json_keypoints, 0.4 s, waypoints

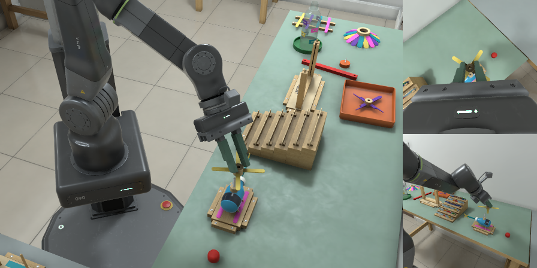R 415 294 970, 60 20 -78, 32 -95 0, 21. Camera 1051 50 1685, -71 18 -68, 25 97 0
{"arm": {"points": [343.4, 269.9, 1063.2, 408.5, 313.5, 969.9, 421.5, 274.6, 969.8]}}

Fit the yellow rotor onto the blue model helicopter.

{"arm": {"points": [334.9, 269.9, 1051.4, 400.7, 311.2, 958.2, 412.1, 276.9, 958.1]}}
